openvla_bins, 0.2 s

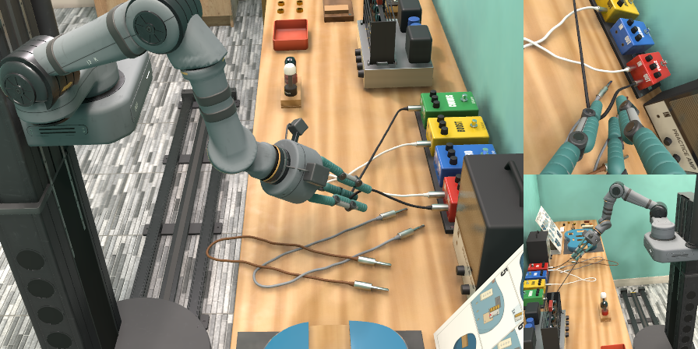R 179 41 1277, 77 28 58, 52 -80 -30, 25. Base. Camera 884, -6 -80 -59

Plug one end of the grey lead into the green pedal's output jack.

125 119 120 128 128 128 48 128 128 128
